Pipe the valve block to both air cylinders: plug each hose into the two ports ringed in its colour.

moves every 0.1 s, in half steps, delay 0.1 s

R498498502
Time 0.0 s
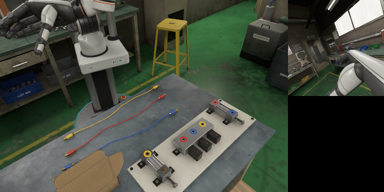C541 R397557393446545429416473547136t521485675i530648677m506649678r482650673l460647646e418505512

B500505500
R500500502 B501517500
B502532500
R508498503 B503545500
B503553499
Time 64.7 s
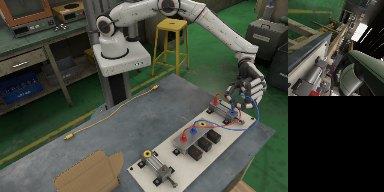C541 R577636391420526445557500418000t525552656i526578659m509564587r486562578l469560571e523564485

R498498500498500502500
R500500500497500508500
R504502503496500516500
R506504503493500519500
R504504503493500521500t503516492i498482488m500500501
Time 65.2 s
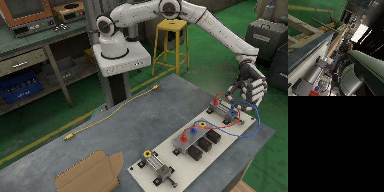C541 R578636391419518445556503417000t524553655i532578660m509564588r485562579l469559572e525567485

R504504501493500521500
R502502500493500519500t503515493i500483489
R500502502496500516500t503516492i504482489
R500500502497500510500t502515493i503483490
hold
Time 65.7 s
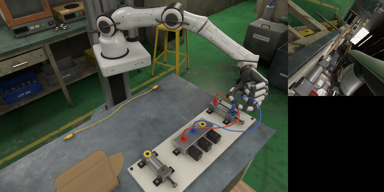C541 R579637391417501444555508417000t524553655i526578659m509564589r485562579l469559572e528579485

hold
hold
hold
hold
hold
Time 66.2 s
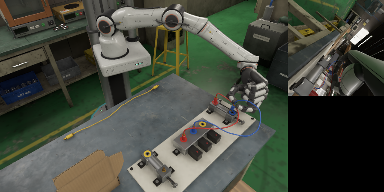C541 R579637391417500445555508417000t524553655i529578660m509564589r485562579l469559572e528580485

hold
R498498498
R501498494
R501498492
R501498492
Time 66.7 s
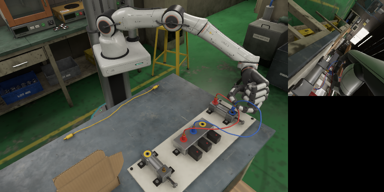C541 R580637390417500445555508417000t524553655i529578660m509564589r485562579l469559572e528581485

R501500496
hold
hold
hold
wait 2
R499498504
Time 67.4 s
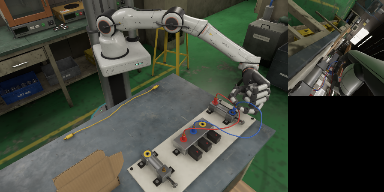C541 R580637389417500444555508417000t524553655i529578660m509564589r485562579l469559572e528583484

R499500504
R498502502
R496502501
R496502501
R497502504
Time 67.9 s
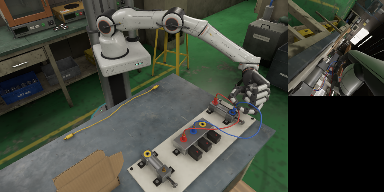C541 R580638389417500445555508417000t524553655i529578660m509564589r485562579l469559572e528584484

R497502506
R497502510
R497502510
R497500508t502514493i500486490
R497500506t503517491i501482488
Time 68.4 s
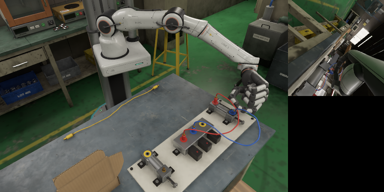C541 R580639391417500444555508417000t524558653i529572656m509564589r485562579l469559572e528584485

Rt504519489i502481486
Rt504522488i503479485
Rt506525485i505476482
Rt506523486i505478483m500500499r500500499
Rt505519489i504482487m500501496r500501497l499501498
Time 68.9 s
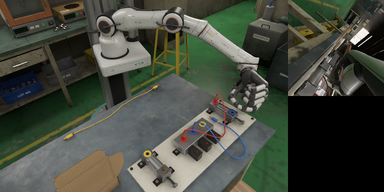C541 R580639391417500444555508417000t523559653i527572656m509564589r485562579l469559572e528584485

Rt504514492i504486490l499501497
Rt503509494i503491493m500501496r500501497
Rt502505497i502495496m500501497r500501497l500502498
Rt501500499i500500499m500501497r500501497l500502498
Rt500495501i496504501m500500501r500502499l501501500
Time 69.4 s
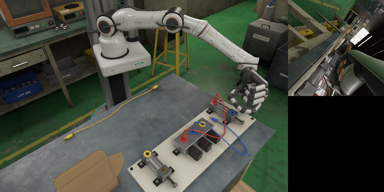C541 R580639391417500444555508417000t524558652i531572655m509566584r486562576l467561569e528584485

Rm500498506r500499504l502498504
Rm500498509r500498507l502496507
Rt501508497i501493496m500498509r500497508l502497507
Rt503519491i504482489
Rt504525485i505477483m500500501r500500501l501500501
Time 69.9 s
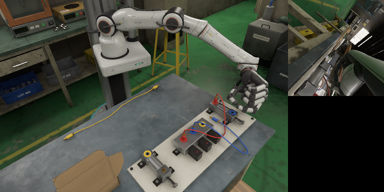C541 R580639391417500444555508417000t524555652i528574655m509563592r486560582l469558574e528584485

R498496502t504521487i505480486m500500499r500501498l500500499
R498488502t503508494i503493493m500499502r500500502l500499502
R498478502t501489501i500513501m500498506r500500505l501498504
R496462501t499478503i497525503m499500509r500500506l501497505
R498448502506500499500t498478504m499500509r499500505l501497505
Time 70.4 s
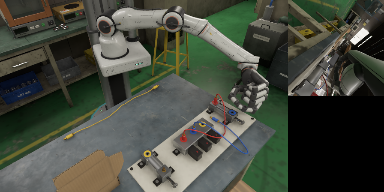C541 R580637391417500444555508417000t525557650i530575653m510562596r486559586l469557578e528582485

R506438501522502499500t499488502i497511502l501499504
R509436495539506498500t501498501r500500503
R505446483549504495500t501502500i499499500r500499502l500501502
R498460471554500492500i500498500
R497470465554494490500t500502500i500498500r500499501
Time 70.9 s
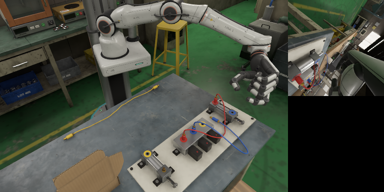C541 R582624390416515448554529421020t524537654i525596657m509562605r486559592l470555584e525571484

R495478463552488490500i500498500r500499501
R492482462550482489500r500499501
R489488464548478487500t500501500
R489490464545474485500
R489492464543472482500
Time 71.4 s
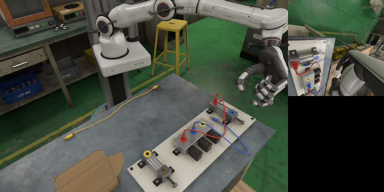C541 R582620380424545453565558451017t524539654i525594657m509562605r486557594l469555584e518564474

R487496464542470478500
R486498461538468475500
R483504463535468471500
R483512465531468468500
R483520465528468464500
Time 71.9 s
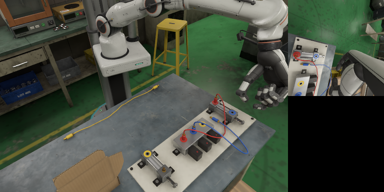C541 R581622371449574456584554495017t524540654i525594657m509562605r486557594l469555584e507555463

R482530469524470459500
R482538475520474459500t500501501
R483548481516480458500
R486558488514486458500t500501500
R487564492512492463500
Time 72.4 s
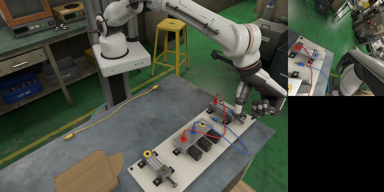C541 R580631364491593464594520527016t524540655i525594657m509562605r486557594l469555584e493549453

R489568494506498475500
R494566499502500488500
R496552501
R498532502
R496512501
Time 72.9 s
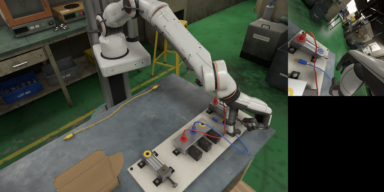C541 R580647362510595469595500531015t524541655i525594657m509562605r486557594l469555584e489552449

R495504503
hold
hold
hold
R504514499
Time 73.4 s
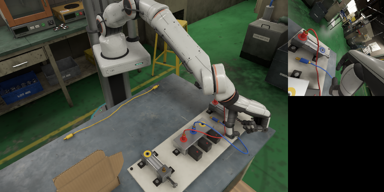C541 R580649362510595469595500531015t524541655i525594657m509562605r486557594l469555584e489552448

R509530495
R511538494
R509534491500500498500
R505530493
R501524494
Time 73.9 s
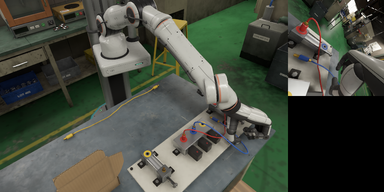C541 R583658360510595470595500531015t524541655i525594657m509562605r486557594l469555584e491560446

R501516494
R501510496
R498506500
hold
Ri499499500
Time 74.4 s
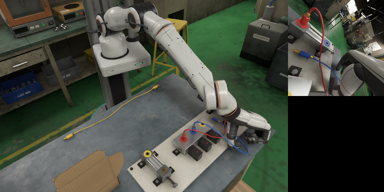C541 R583662359510595470595500531015t524541655i525594657m509562605r486557594l469555584e492564444

hold
Rt500502500i500498500
Rt500504500i500496500
hold
Rt500503500i500496500
Ri501495500
Rt500502500
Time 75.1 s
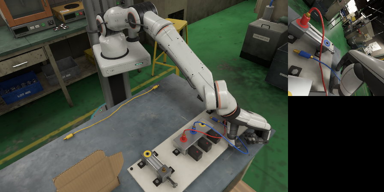C541 R583662359510595469595500531009t524545655i525590657m509561605r486557594l469555584e492564445

Rt500502500i500495500
Rt500503500i500496500
Rt500503500i500496500
Rt500503500i501495500
Rt500503500
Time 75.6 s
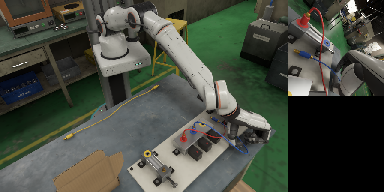C541 R583662359510595469595500531002t524549655i525583657m509561605r486557594l469555584e492564445

Rt500504500i501496500
Rt500504500i500496500
Rt500504500i500495500
Rt500504500i500495500
Rt500504500i500495500
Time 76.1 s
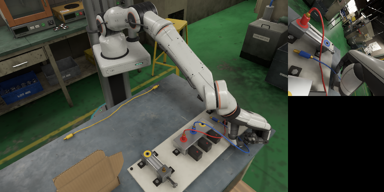C541 R583662359510595469595500531000t524554655i526577657m509561605r486557594l469555584e492564445

Rt500505499i501495499
Rt500506499i501494499
Rt500503498i500497498
Rt501506497i501494497m500501497r500500497l501501497
Rt501509495i502491495m500500495r500500496l501501496
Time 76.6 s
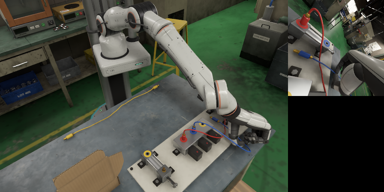C541 R583662359510595469595500531000t524556656i526576657m509561605r486557593l469555584e492564445

Rr500500496
Rm500500495r500500496l501501496
Rm500500496r500501496
Rm500500496r500501496l501501497
Rm500500496r500501496l500501497
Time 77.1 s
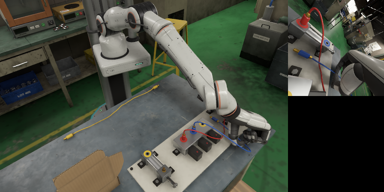C541 R583662359510595469595500531000t525557655i527575657m509562597r486558587l470557578e492564445

Rm500500496r500501496l500501497
R498496500m500500496r500501496l500501497
R498486502m500501496r500501497l500501497
R498470502r499501497l500501498
R495450505t500506497i500494497m500502498r499502498
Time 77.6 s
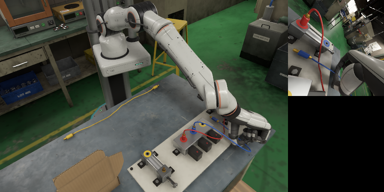C541 R583660359510595469595500531000t525557655i527575657m509562590r486559581l469559573e492564445

R490440513t500504498i500496498
R483428522m500500501r500501501l501500501
R475418531t500505497i501495498
R470416538t500506497m500500501
R467418542t500507497i501494497m500501500r500501499
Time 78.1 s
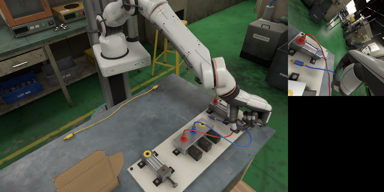C541 R579642364511594469595499531000t525556655i527575657m509563590r486561581l469559573e488549450

R467420542t501508496i501493496m500501499l500500499
R465420541
R465422541t501509496i502492496
R466420539
R469430534
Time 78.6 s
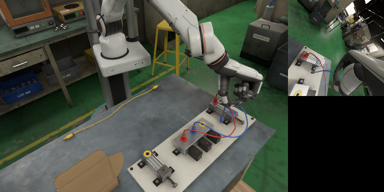C541 R571621375511594468595499531000t525557655i527575657m509564589r486561580l469559572e480530462

R473442528i501492496
R481460519
R486474512
R493486507
Rt500506497i501494497r499500499
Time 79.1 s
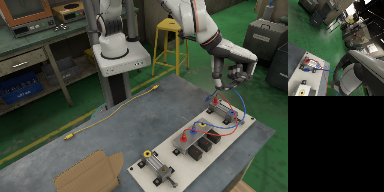C541 R565609381511594469595499531000t525557655i527575657m509564589r486561580l469559572e474522470

Rt500504498i500496498
Rm500499502r500499501l501500501
Rr500499502l501499502
Rm500499502
Rm500500502
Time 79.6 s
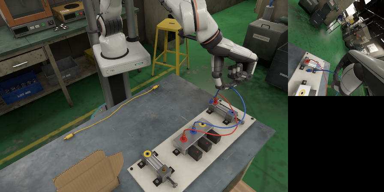C541 R565609381510595469595500531000t525557655i526575657m509563591r486560581l469559574e474521470

hold
hold
Rr500500501
Rl501500501
hold
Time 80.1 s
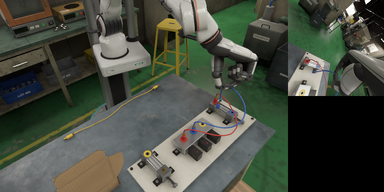C541 R565609381510595469595500531000t525557655i526575657m509563592r486560582l469558574e474521470

hold
hold
hold
hold
hold
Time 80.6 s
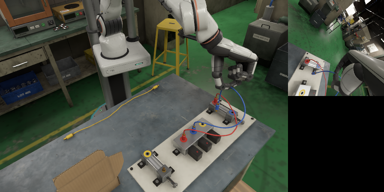C541 R565609381510595469595500531000t525557655i526575657m509563592r486560583l469558575e474521470

hold
hold
hold
hold
hold
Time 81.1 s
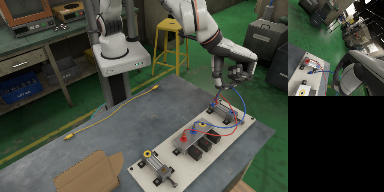C541 R565609381510595469595500531000t525557655i526575657m509563592r486560583l469558575e474521470

hold
hold
hold
hold
hold
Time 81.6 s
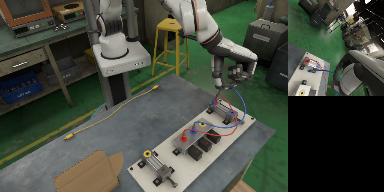C541 R565609381510595469595500531000t525557655i526575657m509563592r486560583l469558575e474521470

hold
hold
hold
hold
hold
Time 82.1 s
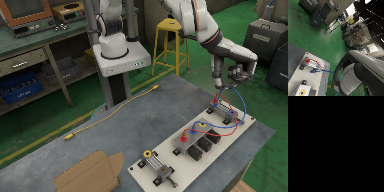C541 R565609381510595469595500531000t525557655i526575657m509563592r486560583l469558575e474521470

hold
hold
hold
hold
hold
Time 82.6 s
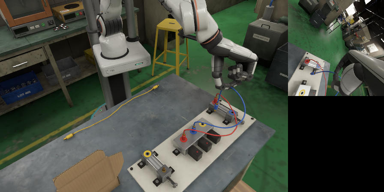C541 R565609381510595469595500531000t525557655i526575657m509563592r486560583l469558575e474521470

hold
hold
hold
hold
hold
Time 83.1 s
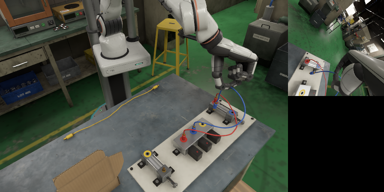C541 R565609381510595469595500531000t525557655i526575657m509563592r486560583l469558575e474521470

hold
hold
hold
hold
hold
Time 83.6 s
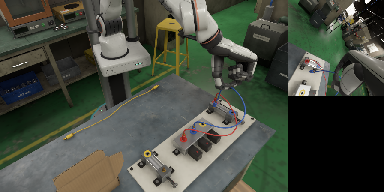C541 R565609381510595469595500531000t525557655i526575657m509563592r486560583l469558575e474521470

hold
hold
hold
hold
hold
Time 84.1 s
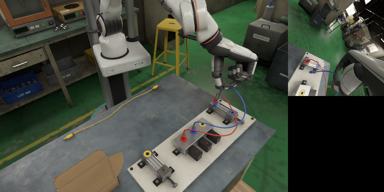C541 R565609381510595469595500531000t525557655i526575657m509563592r486560583l469558575e474521470

hold
hold
hold
R488496510
R479496521
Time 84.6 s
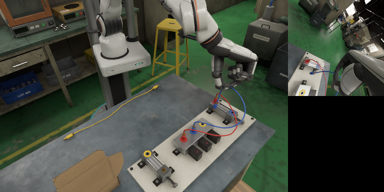C541 R565609381510595469595500531000t525557655i526575657m509563592r486560583l469558575e474521470

R469494532
R460494540
R450494553
R442494560t500505497i501495498m500500499r500500498l500500499
R440494564504500503500t500506497i501494497m500501498r500501498l500501498
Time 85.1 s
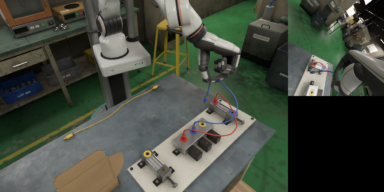C541 R555608392511594469595499531000t525557655i526575657m509563592r486560583l469558575e467514479

R440494564508500503500t500507496r500501497
R440494564509500505500t501508496i502493496m500501498
R440494562511500506500i502492496
R440502560513500506500l501500499
R441516556513500506500
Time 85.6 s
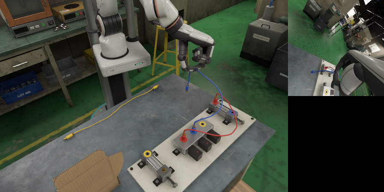C541 R539607409509596474595499530000t525557655i527575657m509564589r486561580l469559573e457507494

R449540541515502506500
R460560524515502506500
R475576504515500506500
R486582488516500504500t500507496i500493496
R496578471514502504500t500505498i500495498
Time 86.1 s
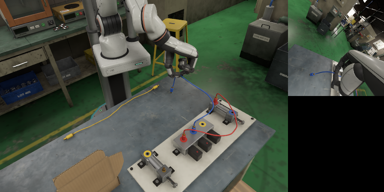C541 R528622417504599487595500530000t525557655i527575657m509564589r486561580l469559572e455507494

R502574460512502504500i500496498m500499501l500500501
R507568451510502503500t500506497i501495498
R510564447508502503500i501494497
R512564445508500503500t500507496m500501500l501500500
R510560447506500501500t501508496i502493496m500501499
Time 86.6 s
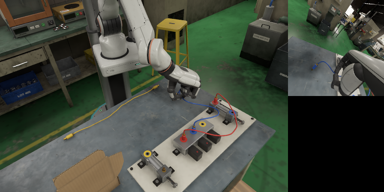C541 R530642405500600498596500528000t525556655i526575657m509563590r486561580l468559573e464517472

R507554453i502492496
R506542462t501509496
R504528474
R500516484
R499506492t500507496i500493496
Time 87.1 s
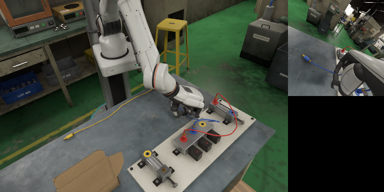C541 R532655394500600501596500528000t525557655i527575657m509564589r486561580l469559572e469529457

Rt500505497i500495498
Rt500504497i500496498m500499501
Rm500499502r500500501l501500501
Rm500499503r500499502l501499502
Rt500505498
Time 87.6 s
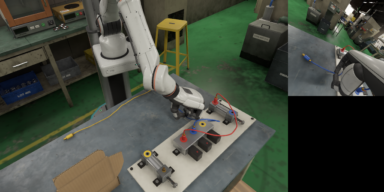C541 R532655394500600500596500528000t525556655i526574657m509563590r486561580l469559573e469530456

hold
hold
Rt500503498i500498499m500500502r500500501l500500501
Rt500497499i500505500m500498505r500499503l500500504
Rt500490499i499512500m500499510r500497510l500499504
Rt500488500i498514500m499501507r500498508l501498508
